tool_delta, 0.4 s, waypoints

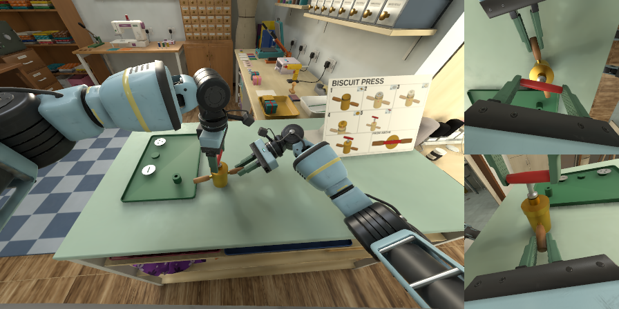R 28 429 345, -83 48 -27, -31 -1 95, 19. L -43 345 324, 1 100 0, -17 0 -99, 80. Base. Camera 471, 0 71 70, 100 0 0

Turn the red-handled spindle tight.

R500500500500500500488 L500500501500500525493 B500500500
